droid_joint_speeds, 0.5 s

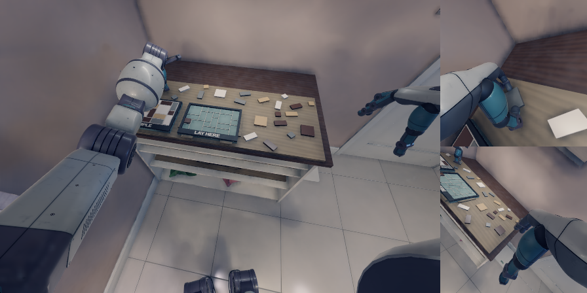R joints 5 46 50 138 65 -97 11, 426 -506 245, 0 0 -100, 100 0 0, 119, tips 21 -14 152, 30 130 154, 6 130 155. L joints 82 5 -29 44 0 -69 48, 1027 173 20, 0 0 -100, -88 -48 0, 29, tips 24 -24 136, 24 -93 138, 9 -55 84. Torso joints 451. Base. Camera 200 -11 615, 54 -9 -84, -16 -99 0

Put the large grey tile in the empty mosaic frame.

[0.00, 0.00, 0.00, 0.00, 0.00, 0.00, 0.00, 0.00, 0.000, 0.000, 0.000, 0.000, 0.000, 0.000, 0.000, 0.000, 0.000, -0.20, 0.13, -0.01, 0.63, 0.14, -0.29, -0.20, 0.88, 0.000, -0.004, -0.002, 0.001, 0.004, -0.002, 0.000, -0.002, -0.003, 0.002, 0.000, 0.000, 0.000]
